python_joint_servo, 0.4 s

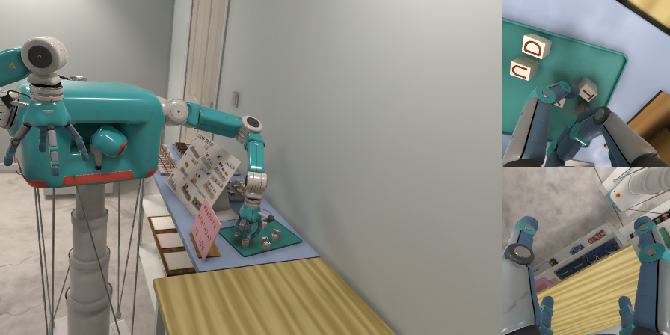R joints 92 52 -50 93 104 -116 -24, 442 -197 442, 0 0 -100, 0 100 0, 126, tips 0 -73 123, 72 0 123, 0 72 123, -72 0 123. L joints 20 81 -45 108 -106 68 1, 342 466 53, 0 0 -100, 86 -51 0, 0, tips 0 -24 80, 20 0 123, 0 5 97, -20 0 124. Torso joints 537. Base. Camera 1288 -327 759, -73 59 -34, 58 80 15
right.servo_j([1.598, 0.903, -0.866, 1.630, 1.807, -2.016, -0.420])
right.gripper.move(0.126)
right.move_thumb(0.000, -0.073, 0.123)
right.move_index(0.072, 0.000, 0.123)
right.move_middle(0.000, 0.072, 0.123)
right.move_ring(-0.072, 0.000, 0.123)
left.servo_j([0.346, 1.406, -0.779, 1.882, -1.857, 1.188, 0.022])
left.gripper.move(0.000)
left.move_thumb(0.000, -0.024, 0.080)
left.move_index(0.020, 0.000, 0.123)
left.move_middle(0.000, 0.005, 0.097)
left.move_ring(-0.020, 0.000, 0.124)
torso.move(0.537)
base.move(0.000, 0.000, 0.000)

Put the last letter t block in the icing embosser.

left.servo_j([0.335, 1.363, -0.802, 1.840, -1.896, 1.163, 0.014])
left.move_thumb(0.000, -0.024, 0.084)
left.move_middle(0.000, 0.012, 0.085)
